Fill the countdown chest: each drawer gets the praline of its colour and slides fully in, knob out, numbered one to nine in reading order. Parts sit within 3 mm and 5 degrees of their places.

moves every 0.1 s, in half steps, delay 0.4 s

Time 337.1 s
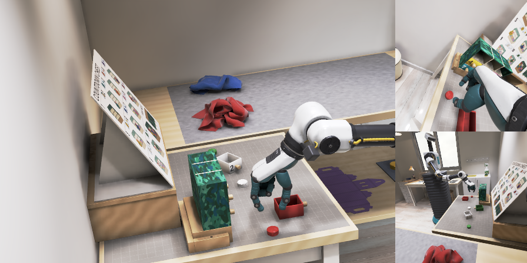C523 R521673535500600500400500505022t515521625i515572626m506543574r490540566l479539560e626632533

R502510499
R504526499500502498500
R504544499
R502552499
R502550499
R502538499
R502522499
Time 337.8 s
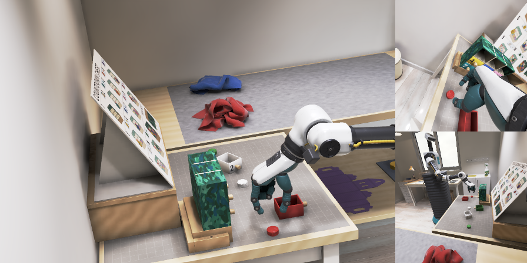C523 R521677535501600500400501506022t515521625i515572626m506543574r490540566l479539560e626633532

R502512500
hold
hold
R502496499
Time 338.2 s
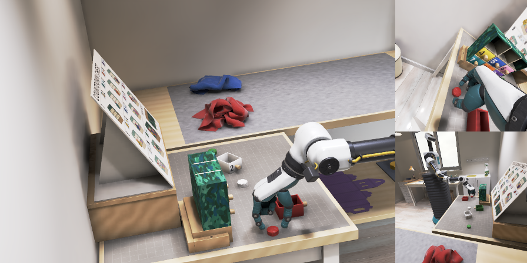C523 R521687535501600500400501506022t515521625i515572626m506543574r490540566l479539560e625633529

Rt500506500i500495500
hold
Rt500506500i500494500
Rt500505500i500495500
Rt500503499i500496499r500500499l500500499
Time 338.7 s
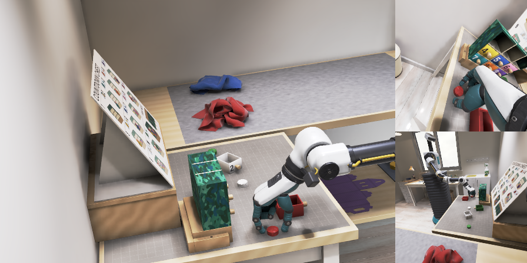C523 R521688535501600500400501506022t515521625i515572626m506543574r490540566l479539560e625633529

Rt500504499i500495499m500500497r500500497l500500498
Rt500506499i500494499l501500497
Rm500500497r500500497
Rm500500497r500500497l501501498
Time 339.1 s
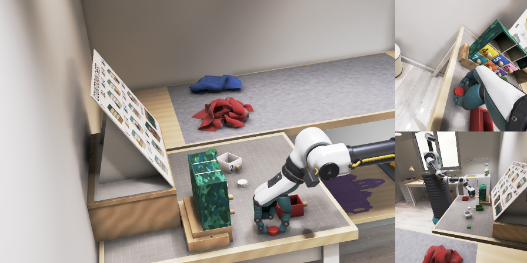C523 R521688535501600500400501506013t515527625i515566626m506543574r490540566l478539560e625633529

Rr500501498l500501498
hold
R502494499
R502490499
R502480499
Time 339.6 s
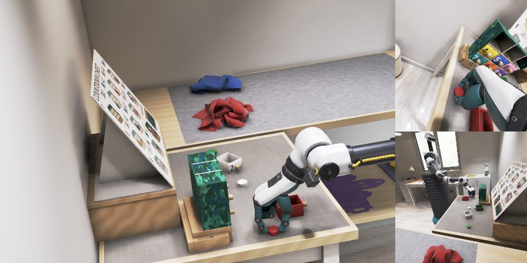C523 R521688535501600500400501506013t515527625i515566626m507544570r490540562l479540556e625633529

R504462499
R504446501500500502500
R508438508500506502500
R515440516500512500500
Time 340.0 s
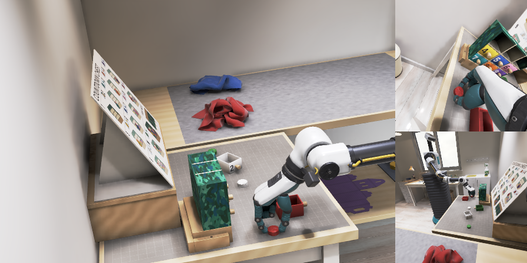C523 R521687535501600500400501506013t515527625i515566626m507544569r490541561l479540555e626633529

R525454531500518500500
R530468545500524500500
R538484555500530500500
R539488557500534500500
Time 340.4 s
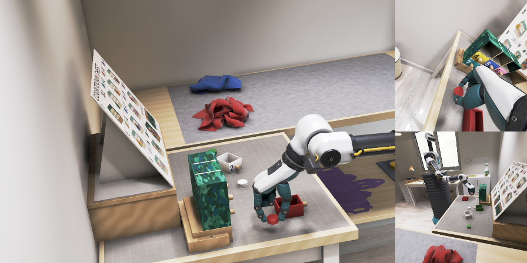C523 R522677536500600500400500509013t515527625i515566626m507544569r490541561l479540555e627633534

R538492555500532500500
R533490550500530500500
R524492535500522498500
R517494523500514498500
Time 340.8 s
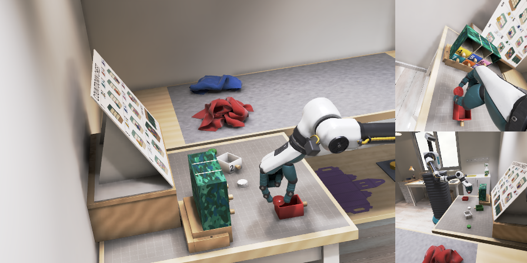C523 R528672545499600500404499527013t515527625i515566626m507544569r490541561l479540555e633634542

R510496511
hold
hold
hold
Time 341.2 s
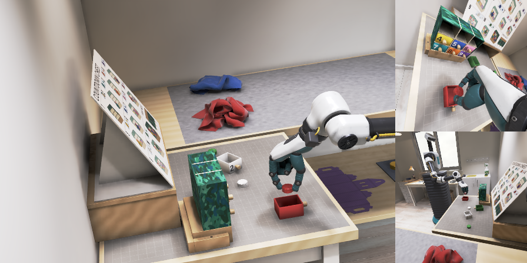C523 R534671555500600500410500545013t515527625i515566626m507544569r490541561l479540555e637634548

hold
hold
R500498498
hold
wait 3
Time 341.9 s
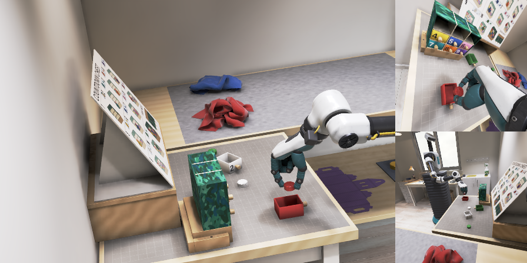C523 R535671556500600500411500546013t515527625i515566626m507544569r490541561l479540555e637634548

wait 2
R500510500502502500500
R496524501502504500500
R496536499
R496538499500502500500
R500534500
R502522500t499505498i501494498m500500499r500500499
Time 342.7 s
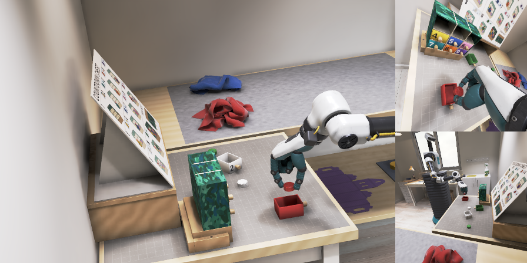C523 R534673556500600500411500546013t515527625i515566626m507544569r490541561l479540555e637634546

R502512499
R502508499t500504499i501496499
Rt501502500i500499500r500500501
R502498499t501499501i499502501m500500501
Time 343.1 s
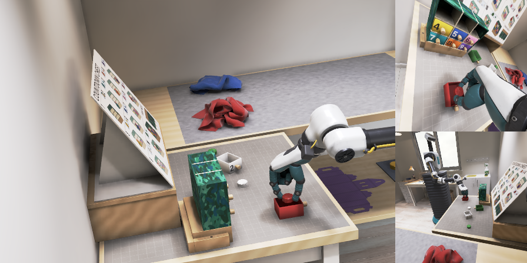C523 R533681556500600500412500548013t515527625i515566626m507544569r490541561l479540555e636635543

Rt501497500i500504500
Rt501496500i500505500
Rt500497500
Rt500499500i500502500m500500502r500500502l500500502
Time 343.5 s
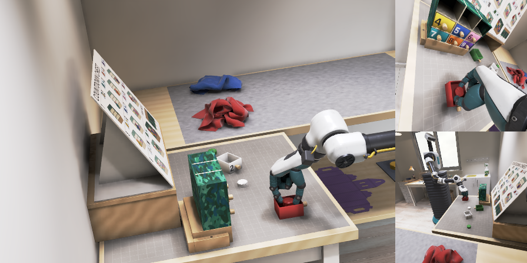C523 R533683556500600500412500548014t514527625i515566626m507544568r490541561l479540555e636636543

hold
Rr500500501
Rt500499500
hold
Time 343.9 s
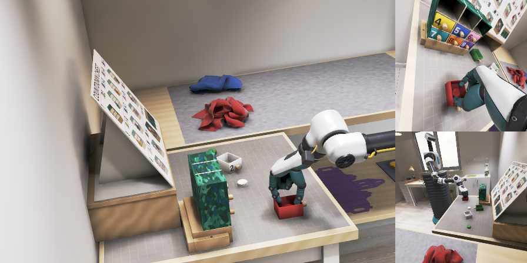C523 R534683556500600500412500548018t515524625i515571626m507544571r490541563l478540557e636636543

hold
Rt500503499i500495499m500500503r500500502l500499502
Rt500505499i500494499m500500501r500500501l500499500
Rm500500499r500500499l501500499
Rm500500497r500500497l501501498
Rt500499500m499500502r500500502l500500502
Rt500498501i500502501m499500502r500500502l500500502
Rl500499502
Rm500500502r500500501l500500501
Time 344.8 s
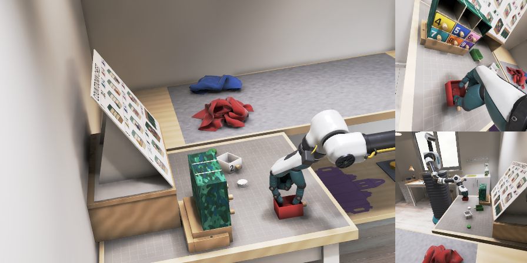C523 R534683556500600500412500548011t515528624i515565625m507543571r490541563l479540557e636636543

R502490499
R502484499
R502476499498504501500
R504470499495510503500
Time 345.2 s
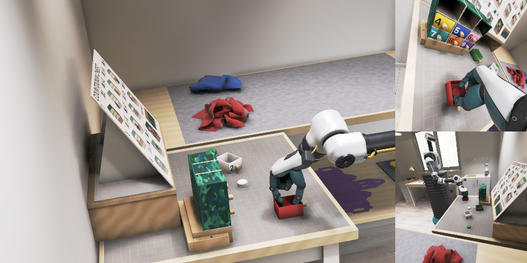C523 R534683556500600500412500548014t515526625i515567626m506543574r491541565l479539559e636636543

R506472500493520504500
R508478500492528506500t500499500i500501500
R510486501492532506500t500498500i500502500
R512490501490534508500t500499500i500501500
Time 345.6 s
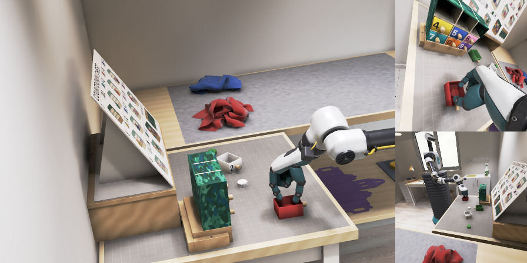C523 R534678556499600498414500552014t515526625i515567626m506543574r491541566l478539559e636635544

R513492499490534508500t500496500i500504500
R512490501491534510500t500499500i500501500
R511490499493534511500t500495500i499505500
R513492499493536511500t500499500i499501500
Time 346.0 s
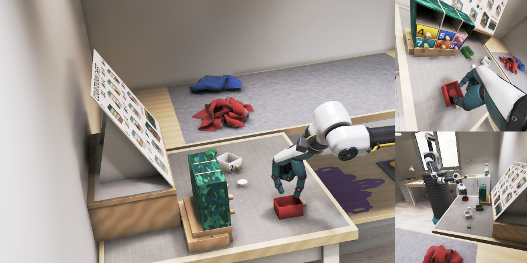C523 R535676556494600493426500568016t515525625i516569626m506543574r491541566l478539559e638636545

R513492499493536511500t500494500i499506500
R513492499493534511500t500499500i500500499
R511492499495534511500t500493500i500506499
R511492499495536511500t500499500i500501500
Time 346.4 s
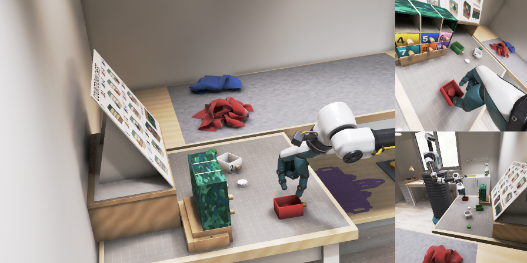C523 R537675556484598490446500584021t515522625i515572626m506543575r491541566l478539559e639637543

R511492499497534512500t500493500i500507500
R511492499497532512500t500498500i500502500
R509494498498524508500t500493500i500507500
R507494498499516506500
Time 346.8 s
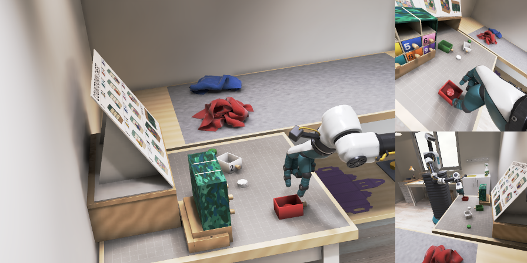C523 R539674556473596492471500596028t515517625i515577625m506543575r491541566l478539559e640639541

R504496499499510504500i500504500
hold
hold
hold
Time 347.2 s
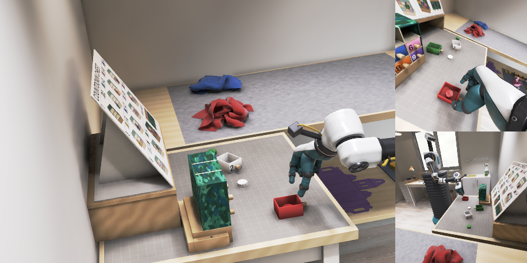C523 R540673556466594495486500599038t515511625i515583626m506543575r491541566l478539559e640640538

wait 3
R500512498
R500528498502500499500
R500544498
R500548500
R502540500
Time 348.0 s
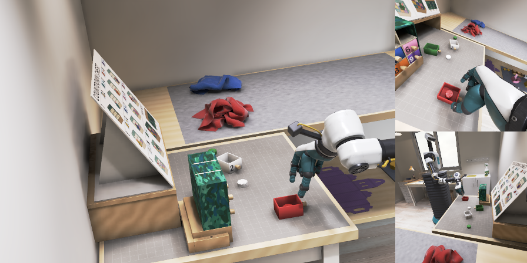C523 R540673557466594495488500599039t515510625i515584625m506543575r491541566l478539559e640640538

R502524499
hold
R502500499
hold
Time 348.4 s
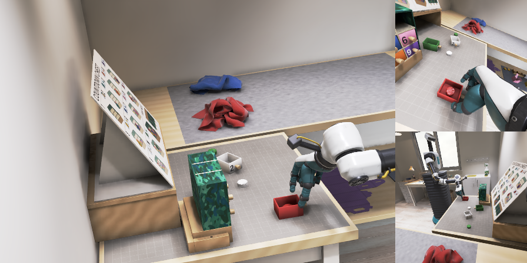C523 R539683557467594496488500599039t515510625i515584625m506543575r491541566l478539559e640641535

Rt500506500i500495500
hold
Ri500495500
Rt500504500i500495500
Ri500495500
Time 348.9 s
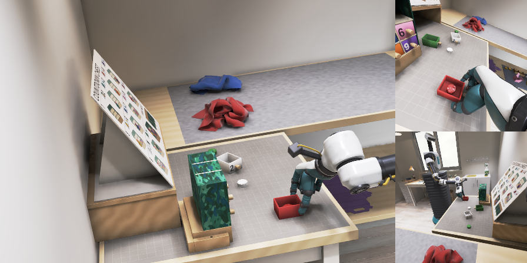C523 R540685557466594496488500599039t515510625i515584625m506543575r491541566l478539559e640641534

Rt501500500i500499500
Rt501507499i501493499m500500498r500500499l500500499
Rt501514498i501487498m500500497r500500497l501500497
Rt501517497i502483497m500500497
Rm500500497r499500497
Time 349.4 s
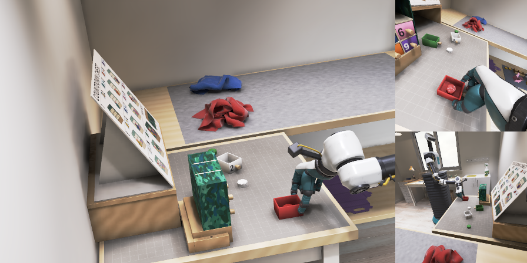C523 R540685557466594496488500599030t515515625i515578626m506543575r491541566l478539559e640641534

Rt501518497i502482497m500500497r499500497l501500498
Rm500500497l500500498
Rm500500497r500500497l500500498
Rm500500497r500501497l500500498
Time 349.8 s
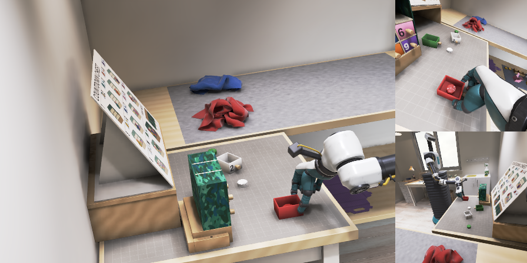C523 R540685557466594496488500599028t515517624i515576625m506543572r491540563l479539557e640641534

hold
Rm500500497r500501497l500501498
R500490498
R502480499
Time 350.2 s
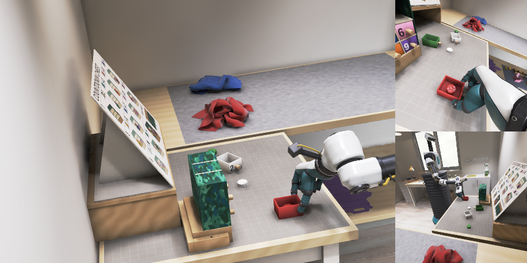C523 R540685557466594496488500599028t515517624i515576625m506543567r490540559l479539554e640641534

R502460500500498502500m500501498r500501499l500501499
R506444501
R511428505500502502500
R520422509500504502500
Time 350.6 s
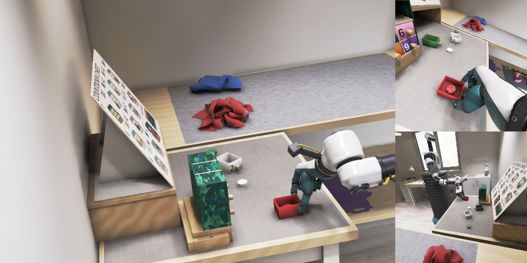C523 R539684557466594496488499599028t515517624i515576625m506543564r490541557l478540552e640641535

R532422514499506504500
R540426520499506506500
R546430522499508506500
R542436521499508506500
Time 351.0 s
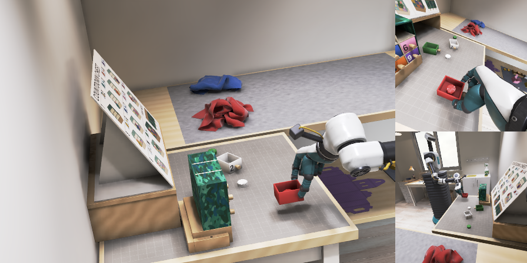C523 R541671558465593496489500599028t515517624i515576625m506544563r490542556l478541551e641640540

R533450515499506504500
R520466509500504502500
R512482503
hold
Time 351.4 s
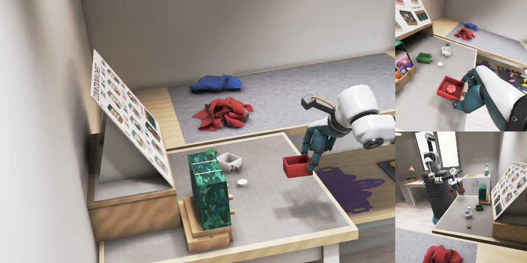C523 R550656563460592497494500600028t515517624i515576625m506544563r490542556l478541551e647636553

hold
hold
hold
B500499501
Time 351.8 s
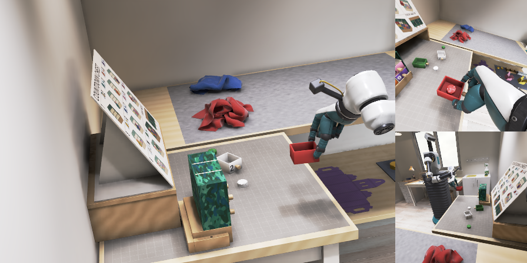C523 R552653564460591498496500600028t515517624i515576625m506544563r490542556l478541551e648633558

R500496498 B504495511
B511487528
B517479545
B521474555
B521473555
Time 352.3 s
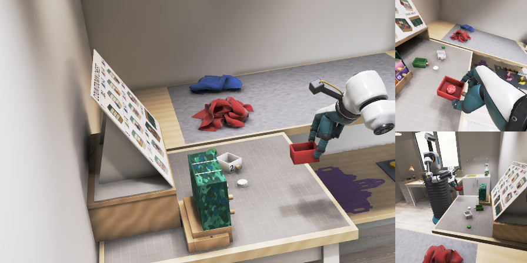C523 R551653563459591497494500600028t515517624i515576625m506544563r490542556l478541551e646633558

B518478545
R508492494501500502500 B511486529
hold
hold
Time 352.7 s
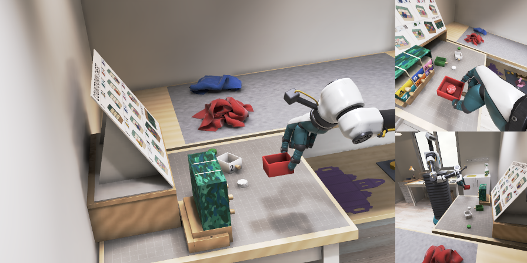C523 R525654547461592491479501598028t515517624i515576625m506544563r490542556l478541551e624633557

hold
R500498502
hold
hold
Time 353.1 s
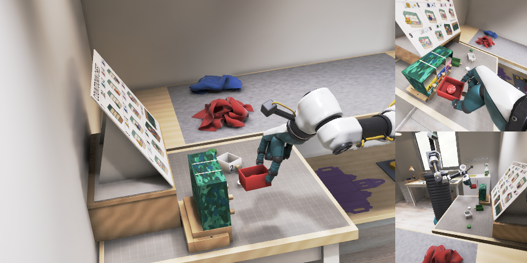C523 R522652541460591490475500597028t515517624i515576625m506544563r490542556l478541551e616633556

hold
hold
hold
R502496499
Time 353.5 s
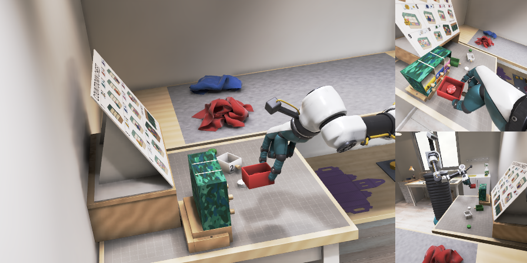C523 R521653542460591490475500597028t515517624i515576625m506544563r490542556l478541551e616633556

hold
hold
hold
R494500499498498510500
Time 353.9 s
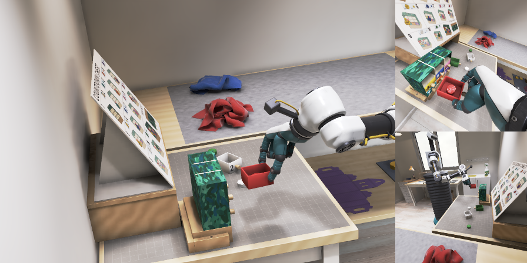C523 R521653542460591490475500597028t515517624i515576625m506544563r490542556l478541551e616633556

R486504499498494518500
R480508499496492524500
R475510500494492523500
R475508500495492519500
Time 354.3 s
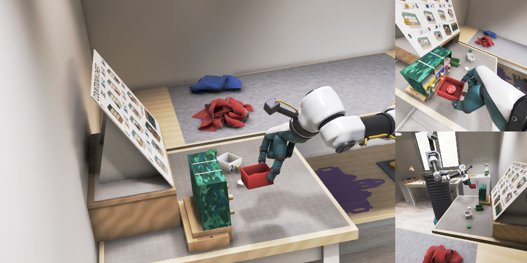C523 R520653542458590489475500597028t515517624i515576625m506544563r490542556l478541551e617633556

R478504499497494512500
R483500496
R484500496500500502500
R488502497
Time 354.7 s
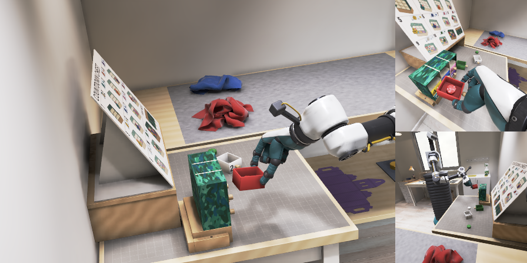C523 R515655542446583484470499595028t515517624i515576625m506544563r490542556l478541551e620633560

R493504502
R497504503
R499504506
R498502501
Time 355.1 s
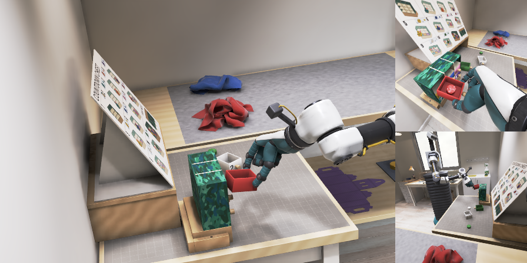C523 R511657542445581483469499595028t515517624i515576625m506544563r490542556l478541551e619633557

hold
R495494497501504496500
R491490494502508492500
R488486489506510485500
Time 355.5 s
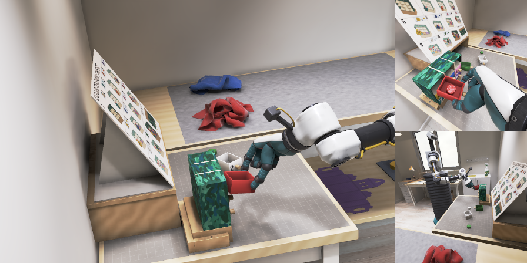C523 R510658543445581483469499595028t514517624i515575625m506544563r490542556l478541551e619633557

R485484486507514479500
R482482483506518477500t503517497i501485497m500501500r500501499l500501499
R480482482505520479500t503516497
R487488486503514486500
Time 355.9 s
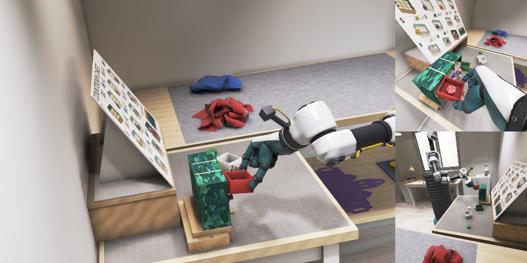C523 R509656542448585486473499596028t513517624i515575625m506544563r490542556l478541551e615635552

hold
Rt502517497
Rt502518497i503484497
hold
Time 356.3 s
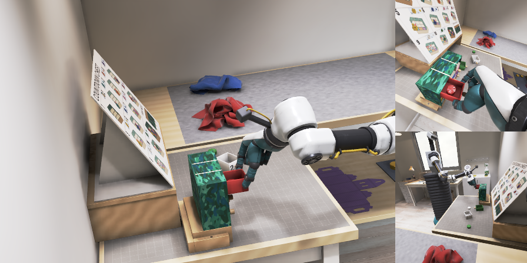C523 R505654539460591495484499599029t515517624i514575625m506545563r490543555l478542551e604634537

R500496498i502483497
R497496495500502500500t501519497
R491494494
R485494494
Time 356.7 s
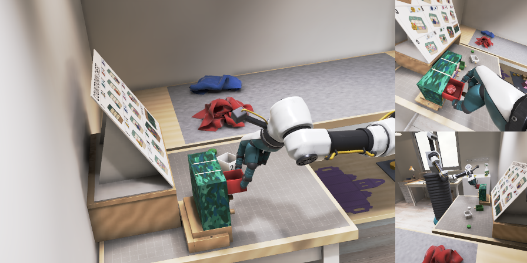C523 R506654539460591495484499599029t515517624i516575625m506545563r490543555l478542551e604634537

R481494495500500500500t502517497
R481496495t502516497i502484497
R485496494t501508499i501492499
Rt499500500i500500501
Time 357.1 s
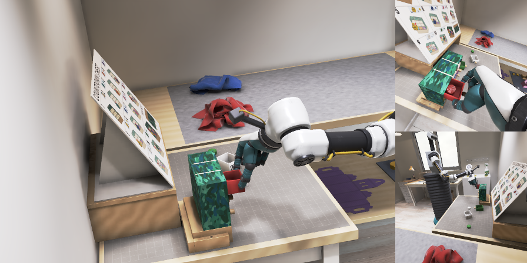C523 R504654539460591495485499599028t515517624i515576626m506545563r490543555l478542551e602633534

Rt500498500i500502500
Rt500496500i500504500
Rt500494500i500506499m500499503r500499502l500499501
Rm500499506r500498506l501497503
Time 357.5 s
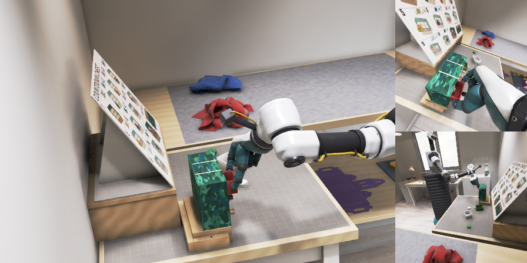C523 R500654538460592495485499599030t515516625i515577626m506545563r490543555l478542551e600632531

Rt500497500r500499504l501498506
Rm500500506r500497504l501499504
R512496501i500499500m500500505r500499505l500500502
R526496502i500499500m500499505l500500502
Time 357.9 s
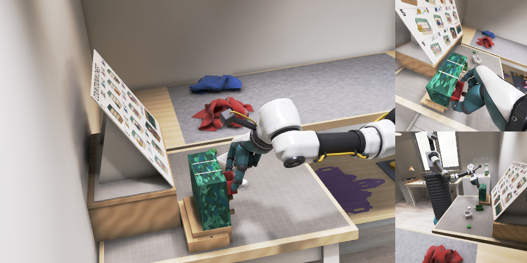C523 R500654538460592495485499599038t515511625i515583625m506544566r490542558l478541552e600632531

R540496506t500501500
R544496505r500500502
R535496507t500502500i500497500l501499502
R516498508499500498500t501507500i501491500m500500499r500500499l501500501
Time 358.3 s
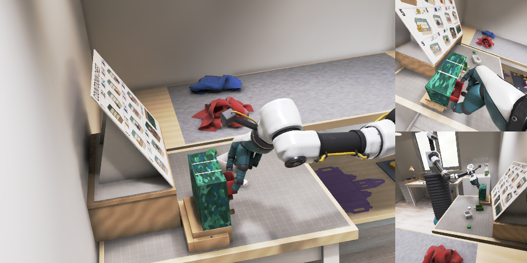C523 R503654538460591495485499599039t515510625i515583625m506544573r490540564l478540557e601633533

R503498511499500496500t500504500i500496500m500501500r500500501l501500502
R499500512t500502500i500498500l500500501
R499498514501500496500t500507499i500494499m500500499r500500499l500500499
R500498516501500494500t500501500i500498500m500500501r500501500l500499500
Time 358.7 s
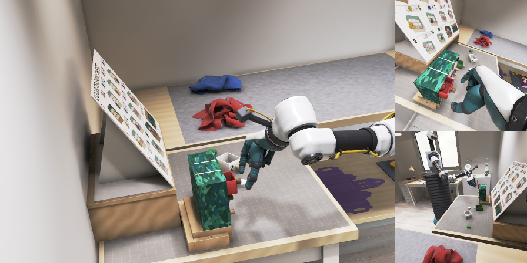C523 R509654540461592495485499599032t515514625i515578625m506543574r490540565l479539558e606635538

R500498516t500506499i500493499m500500499r500501499l500500499
R500500515499500496500t500501500i500500501m500500501r500500501l500500501
R497498512t500506499i500495499m500500499r500500499l500501500
R494496509500500498500t500502501i500500501m500500501r500500501l500500501
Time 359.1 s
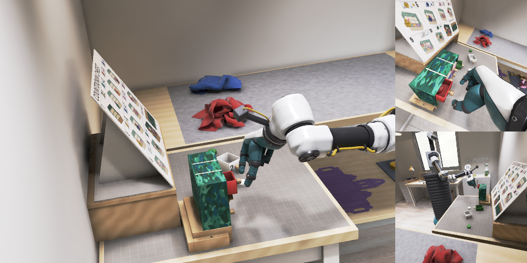C523 R508654543463593495485499599025t515518624i515574625m506544573r490540565l479539558e605633540

R491496502500500498500t500505499i500495499m500500499r499500500
R490496499t500498500i500501500m500500501r500500501
R490496498t500499500i500501500
R490496498
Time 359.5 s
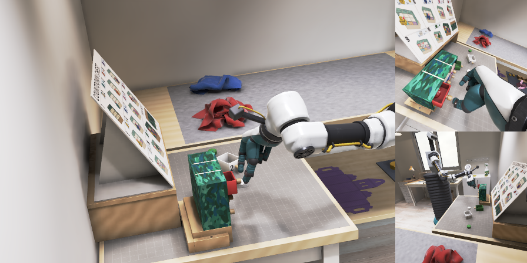C523 R507655546466594495485500599021t515522624i515571625m506543573r490540566l479539559e604632542

R488496497
R488496499
R490496498
R491496496
